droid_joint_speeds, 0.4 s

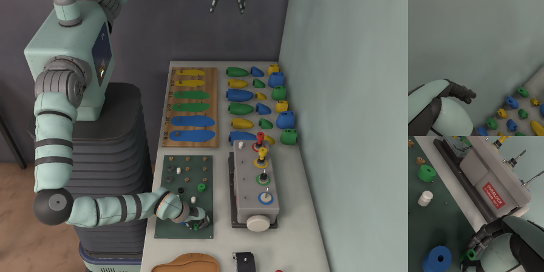R joints 3 67 -34 103 53 -37 32, 378 -375 865, 0 0 -100, 97 26 0, 15, tips 13 25 104, 20 53 105, 6 52 105. L joints 112 66 -75 106 118 -100 97, 471 142 1347, 0 0 -100, -100 0 0, 81, tips 13 10 103, 18 -89 104, 3 -90 105. Torso joints 380. Base. Camera 411 -997 1873, -1 72 -70, 100 1 0

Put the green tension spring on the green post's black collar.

[0.00, 0.10, 0.05, 0.12, 0.06, -0.08, 0.08, 0.96, 0.000, 0.008, 0.000, 0.000, -0.014, 0.000, 0.000, -0.012, 0.000, 0.00, 0.00, 0.00, 0.00, 0.00, 0.00, 0.00, 0.00, 0.000, 0.000, 0.000, 0.000, 0.000, 0.000, 0.000, 0.000, 0.000, 0.000, 0.000, 0.000, 0.000]
